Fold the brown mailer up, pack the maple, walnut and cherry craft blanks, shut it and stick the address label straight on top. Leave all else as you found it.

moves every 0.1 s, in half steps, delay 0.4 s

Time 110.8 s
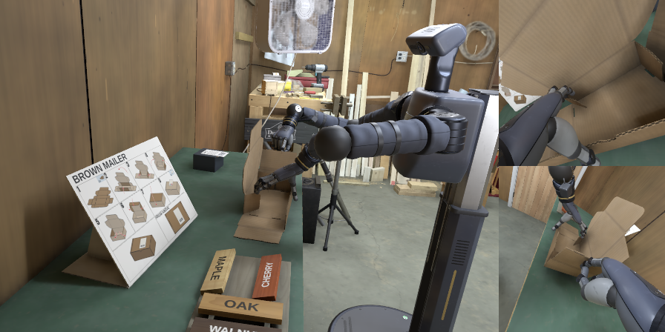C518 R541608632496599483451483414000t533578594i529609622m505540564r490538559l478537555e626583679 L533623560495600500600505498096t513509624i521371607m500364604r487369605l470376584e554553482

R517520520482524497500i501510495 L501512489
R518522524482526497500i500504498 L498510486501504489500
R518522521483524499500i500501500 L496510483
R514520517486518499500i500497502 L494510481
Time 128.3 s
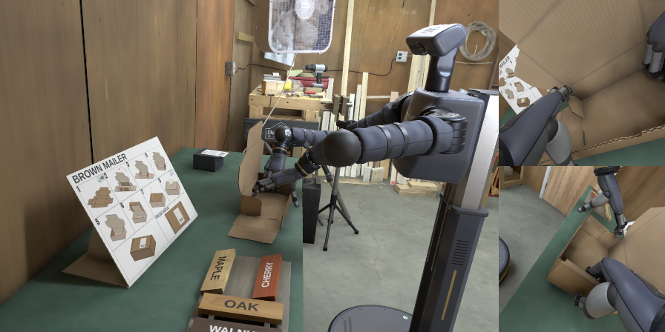C518 R535631602500600500472500404006t516539622i521559624m504561624r488566621l472562609e608592661 L530623551489599502599511494096t480519611i521371607m501372608r487369605l470376584e557553472

Rt502519492i500488496m500496499r500498500
Rt502521491i499487495m500495498l501498500
Rt502522490i499486495m501494498r500498500
R496504498t502523490i499485495m501493498r500498500
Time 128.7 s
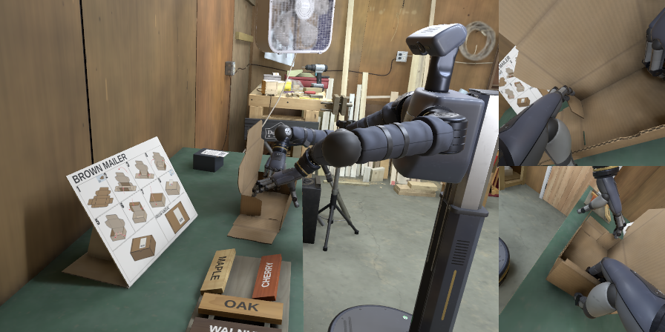C518 R535630602500600500472500404005t516540622i521559624m504560624r488566621l472560609e608591661 L530623551489599502599511494096t480519611i521371607m501372608r487369605l470376584e557553472

R496508498t502524488i500485494r500498500l501497499
Rt502526488i499484494m500493497r500498500
hold
Rt502527487m500493497r500498500
hold
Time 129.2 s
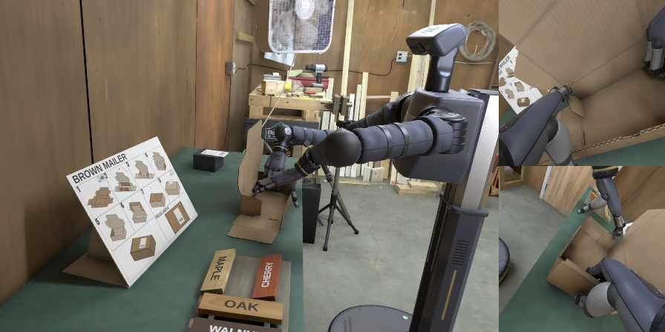C518 R535630602500600500472500404004t516540622i521558625m504559625r488563621l472560610e608592661 L530623551489599502599511494096t480519611i521371607m501372608r487369605l470376584e557553472

L497514497t516505503i500507507m503503506r500507506l502505506
R497502500i500484493r500498499l501498500 L500502497t532510503m504504507e499486498
R497502503e500494506 L500488497t530509502m504506508r500506505
L500470497m503511509
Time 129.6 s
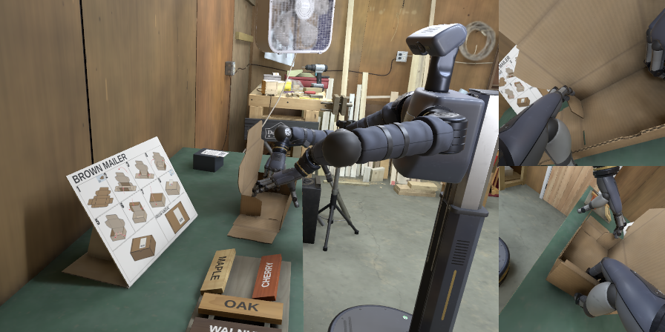C518 R535631602500600500472500404004t515540623i520558625m504559625r488561621l472559609e608592661 L530623551489599502599511494096t480519611i521371607m501372608r487369605l470376584e557553472

L503450500m502511506
L511430504500502497500t503501499m500503501
L519424513500506497500m499498497
L533440529498512494500m498496497
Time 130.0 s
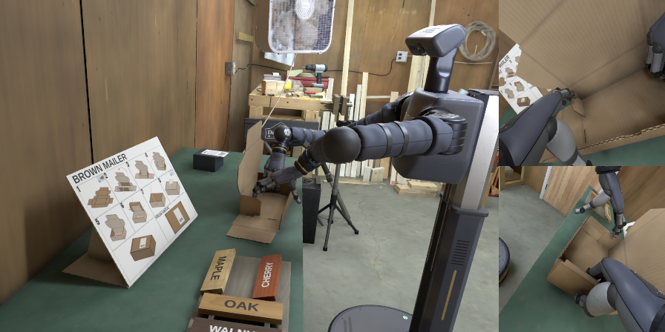C518 R534631602500600499472500404004t516540623i520558625m504559625r488560620l472559610e608591661 L530620551492600502600508494096t512528614i521377614m505376616r487376611l471381590e557549471

R500500500 L548460546496518493500e489470533
L559476560498522491500e485478547
Rt502526487i500482493m500492496l500498499 L566486567497524490500e483488557
L568492570497526490500e484492567
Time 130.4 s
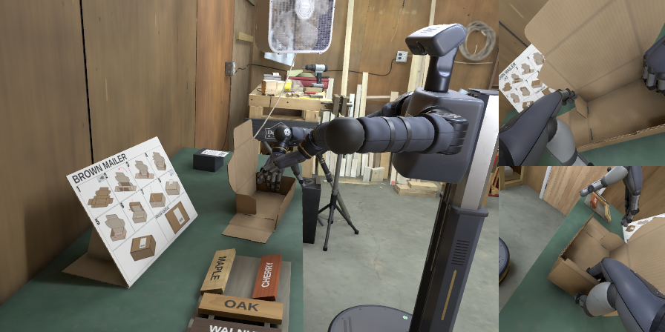C518 R534631602500600500472500404004t516540622i520559625m504559625r488560620l472559610e608591661 L535606554495600502599505489096t515529613i521378614m505378616r487377611l471381590e557542471

Rr500500501 L567494569497526490500e485492563
L561494561498524491500
L549494548499520493500
Rr500497499l500499500 L528498526499510496500
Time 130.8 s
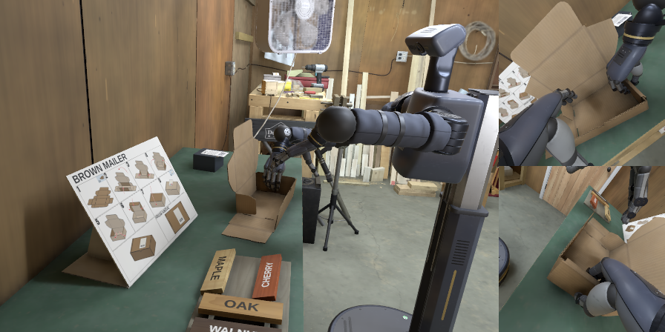C518 R534631602500600500472500404004t516540623i521558625m503559624r488560620l472558609e608591662 L549602568501600499596498472096t515529613i521378614m504377615r487377611l471381590e554539483

hold
L500500500
hold
hold
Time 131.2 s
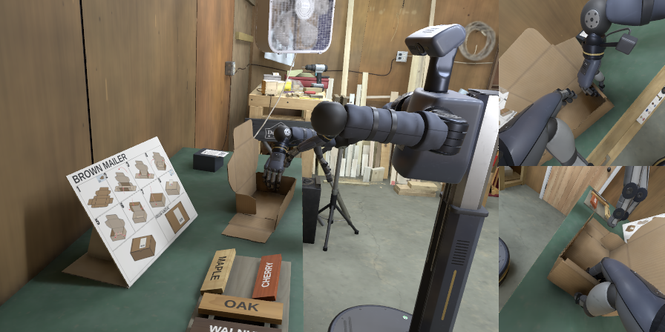C518 R534631602500600499472499404004t516540623i521558625m503559624r488560621l472558609e608591662 L559601578506600497591493459096t515529613i521378614m504377615r487377611l471381590e552538493

hold
R501500502 L502500499
R504498502 L506498498
hold
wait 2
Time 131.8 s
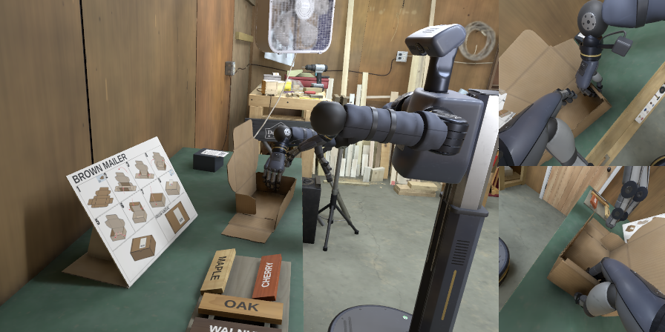C518 R534631602500600499472500404004t516540623i521558625m503559624r487559621l472558609e608591662 L559601578506600497591493459096t515529613i521378614m504377615r487377611l471381590e552538493

Lt501500500
Lt517489505i501497498m500498500
Lt548461505i503490494m500493499r499496499l499500500
Lt563430491i505483487m500479494r498490496l496499498
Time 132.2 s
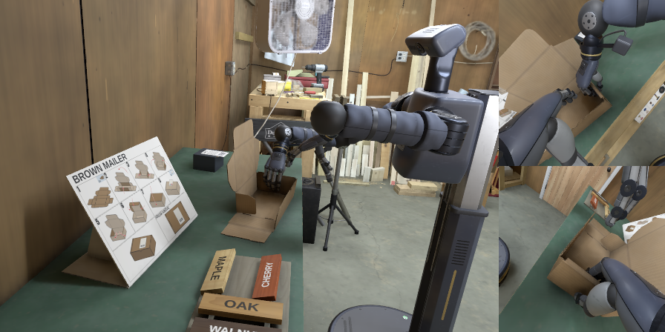C518 R535631603500600499472500404004t516540623i521558625m503559624r487559621l472558609e608591662 L560601578506600497591493459096t515529613i521378614m504377615r487377611l471381590e552538493

Lt547408470i504487490m500474489r496483490l492497496
Lt504407458i503491492m501481491r496484489l491498497
Lt479432465i501494494l492496495
Lt477464481i501496496m500497497r499498498l496498497
Lt487491499i501502502m500507506r500503502
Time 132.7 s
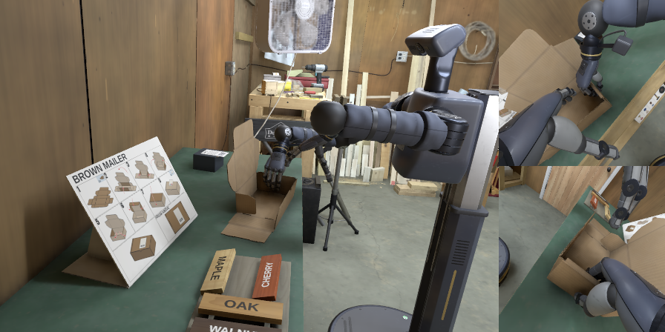C518 R535631603500600499472500404004t516540623i521558625m503559624r487559621l472558609e608591662 L560601578506600497591493459096t573480614i525364605m504362612r486369608l469381591e552538493

Rt501526487i499482492m501492496r500499500 Lt492506511i502509509m500553523r501523516l500506505
Lt488514517i502523518m501600502r504576515l506543518
Lt479519516i502526518m501597459r507601477l514578499
Lt477516510i501519512m500558442r506576443l516574464
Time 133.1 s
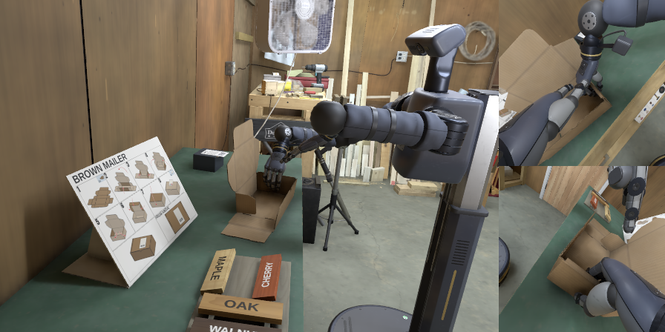C518 R535631603500600499472500404004t516540623i521558625m503559624r487559621l472558609e608591662 L560601578506600497591493459031t563398573i527357597m504348604r483357599l461379588e552538493

Lt483510506r503530445l519537450
Lt493504501i500506503m500501487l508506469
Lt498502500m500500493l499499488
L498502504t500502500m500499495r500500498
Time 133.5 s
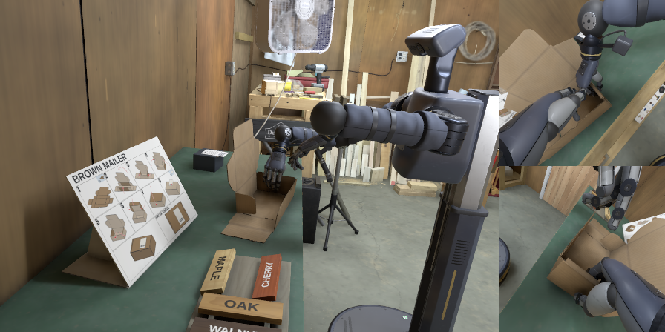C518 R535631603500600499472500404004t515540623i520558625m504559624r487559621l472558609e608591662 L560601578506600497591493459000t544414593i529381617m505456592r489451601l462446599e552538493

L493520522500504500500t500502500l500500498
L487538540500508500500t500501500l500500499
L485546544500510500500
L489544539500508500500
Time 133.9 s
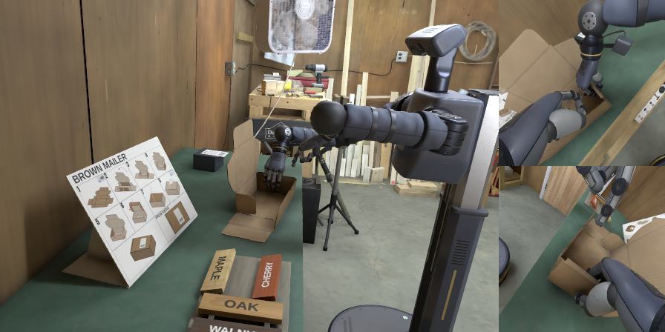C518 R535631603500600499472500404004t515540623i520558625m504559624r487559621l472558609e608591662 L560601578506600497591493459000t533421595i529389621m505460566r490463560l478463556e552538493

L494538524e498520523
L498532510e499514508
L500524500e499510498
L503520497
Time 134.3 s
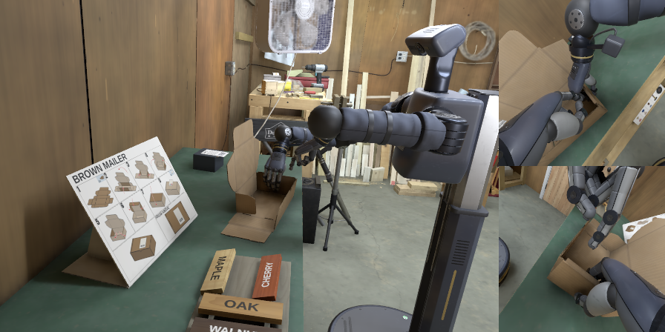C518 R535631603500600499472500404004t515540623i520558625m504559624r487559621l472558609e608591662 L557608586506600496589493454000t533422595i529390621m505460564r490463559l478463555e552544500

L503520495
L505526493i499501500
L505532490497500497500
L503536492i499504502
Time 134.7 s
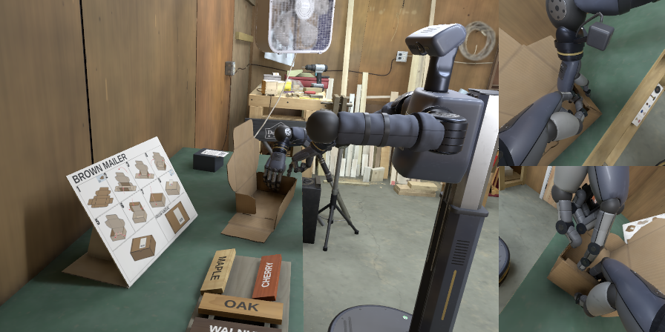C518 R535631603500600500472500404004t515540623i519558625m504559624r487559621l472558609e608591662 L557615588506600497588493453000t533422595i529389621m505460564r490463559l478463555e552547502

L501536492493500492500i499504502
L499536493
L498534494i499507503
hold
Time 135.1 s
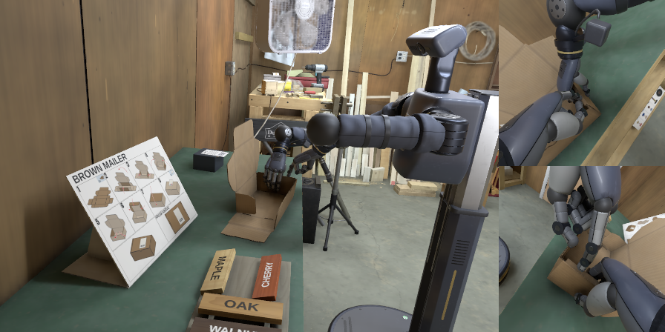C518 R535631603500600500472500404004t515540623i519558625m504559624r487559621l472558609e608591662 L558616587503600500588498453000t533422595i529385619m505460564r490463559l478463555e552549501

Rt501526487i501481491r500499500 Li499510504
Li499511505
Rt500523489i499483492 L498532494i499512505
Rt499516493i497488495m501494497r500500501 L499536493i499512505
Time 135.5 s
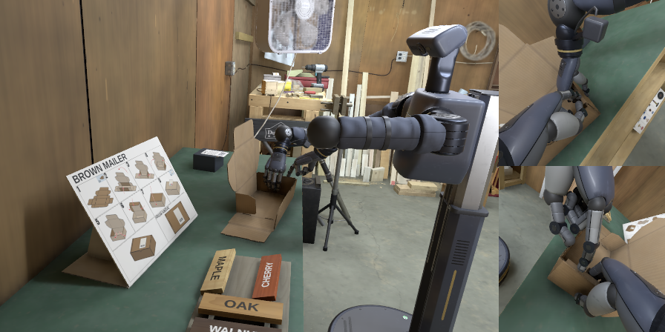C518 R535631603500600500472500404004t515540623i519558625m504559624r487559621l471558609e608591662 L558617587501600502588500452000t533422595i529383618m505460564r490463559l478463555e552550500

Rt498512495i497490496m501496498 L501540492i499513505
Rt499509497i500491497 L502544490i499515506
Rt499507498i499492498m500497499r500497499 L502548490
Rt499506498i499494498m500498499l501499500 L501550489i497518507
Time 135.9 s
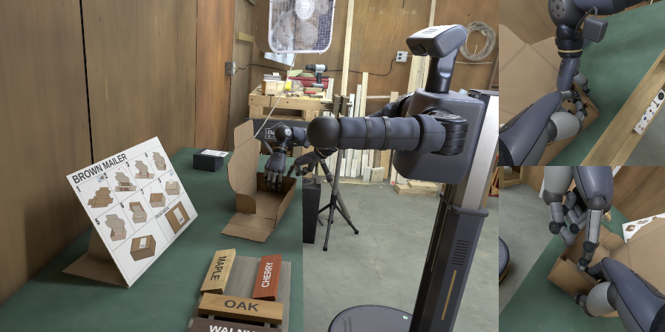C518 R535631603500600500472500404004t515540623i522558625m504559624r487559622l472558609e608592662 L558617587500600502588501452000t533422595i530383618m505460564r490463559l478463555e552550500

Rt499505498 L501552489i497520508
Rt500506498i500496498m500499499 L499554490i496522509
Rt501506498i500495498 L499554490i496524509
Rm500499500 L498554489i495526510
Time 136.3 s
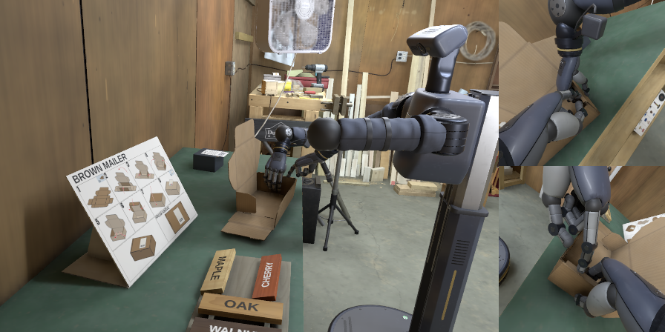C518 R535631602500600500472500404006t513537623i521558625m504558624r487558622l472557609e608591662 L558618586499600504588503452000t533422595i531380617m505460564r490463559l478463555e552551499

Ri500496499 Li494528511
Rt502506498 Li494530511
Li494532511
Rt503506499 L498550491i494533511
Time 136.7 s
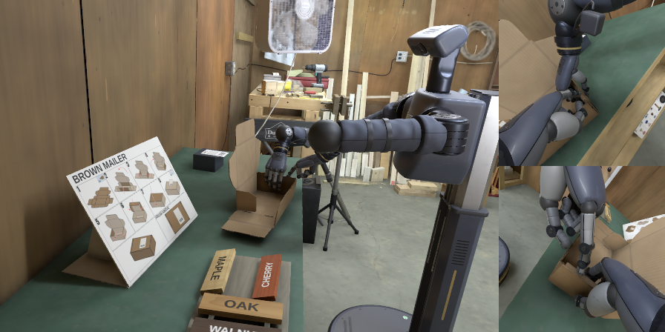C518 R536630602500600500472500404006t513537623i521558625m504558624r487557622l473557609e608591662 L559619586497600506588505452000t533422595i532378615m505460564r490463559l478463555e552553499

Li493535511
Li493536511
Rr501500500 Li493537511
Rt503510497i500494498m500498499 L499550490
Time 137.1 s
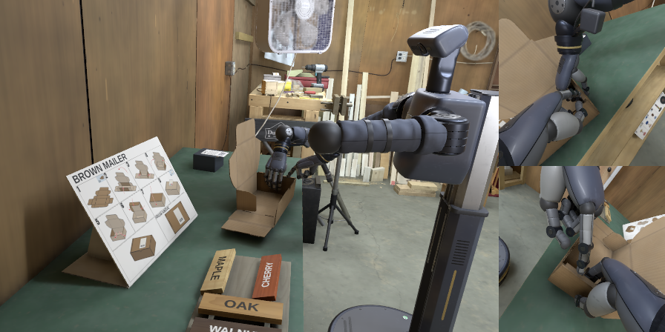C518 R536630602500600500472500404007t513537624i521558625m504558624r487557622l473557609e608591662 L559619586497600506588506452000t533422595i531378616m505460564r490463559l478463555e552553498

Rt504520492i499489496m500495498r500498500l500499500 L501540489i495537510
Rt506530485i499483493m500492496r500497499 L504524486i495537510e499486511
Rt506531484i499482492r500496499l500498499 L507502484i495537510e498476504
Ri498481492m500491496l500497499 L511480480i495537509e498468494
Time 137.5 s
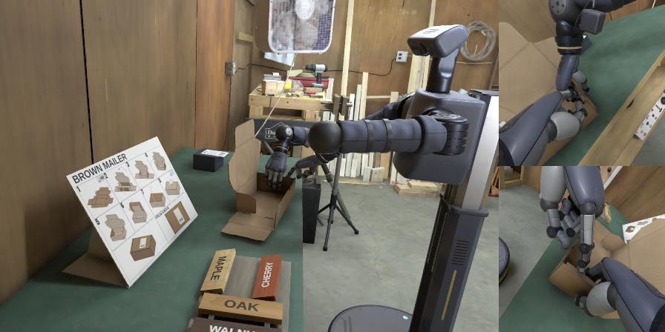C518 R535630602500600500472500404006t514537624i521558625m504558625r488558622l472557609e608591662 L558619586496600506588506452000t533422595i529379616m505460564r490463559l478463555e552553498

L511458470487506485500i497525505e499462477
Rr500496499l499499500 L509440461493514492500i500507500e504450452
Ri501480492l500499500 L506454445499524498500i502490498
R500502500 L504476434500532500500i503479496
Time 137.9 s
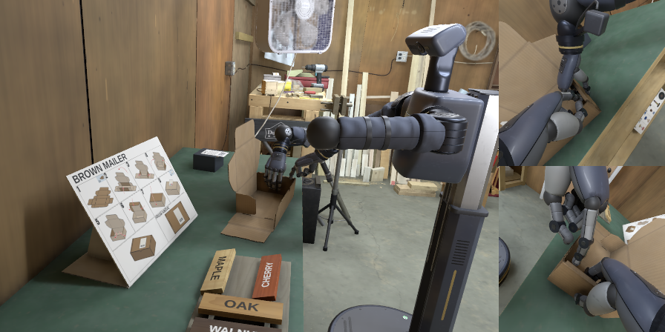C518 R535630602500600499473499404004t516540623i522558625m504558624r487557622l473556609e608591662 L559617584503600500588498453000t533422595i526403625m505460564r490463559l478463555e552549498

R501502510500494500500 L501492428501536502500i503481496
R501502523500488500500 L500498429501536502500i502489497
R500502534503484500500 L500500429501538502500
R503502537502482499500i499478491m501493497r500499500l500499500 L498500430503538503500e553490399
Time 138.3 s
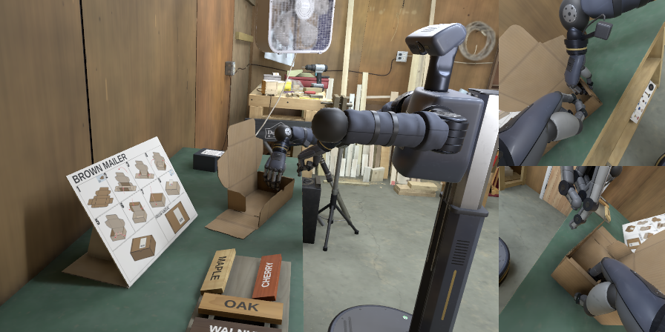C518 R535630603500600499472499404003t516540623i520559626m503557624r487555622l472555609e608591662 L560607573504600498579495439000t533422595i527402624m505460564r490463559l478463555e554541482

R503502534500482500500 L495504430504536502500i500499500e558486405
R501502526500486500500 L491508428503536500500e562490415
R500502516500492500500t503528485i504478490r501496498 L487514427500538500500
L484520429500538500500
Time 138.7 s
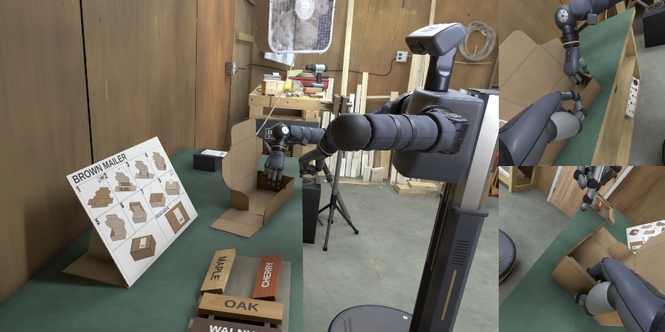C518 R535630609500600500483500402003t516540623i519560626m504557624r487554621l472554609e608589663 L560607557501600499559498419000t533422595i529391621m505460564r490463559l478463555e563540460

L478524429500538500500
Rt500528485i499478490r500499500 L474530430500536500500
L471532430500536500500
L471534430500538500500
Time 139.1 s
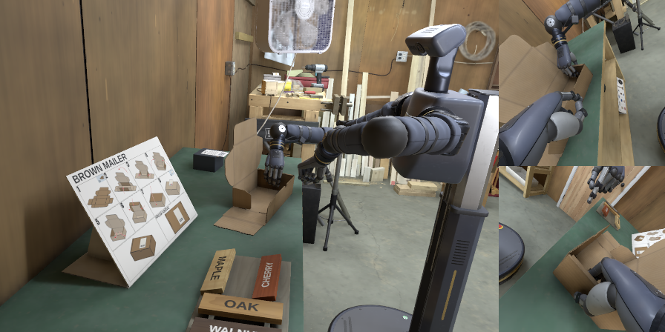C518 R535630612500600499490499401003t518540623i520560626m504556624r488552621l473554609e608589664 L558610542501600500535500406000t533422595i529390621m505460564r490463559l478463555e576538443

L474532433500538500500
L476528441501534502500
L486518465501520502500
Rt499528485i501477490m500494497 L495506488
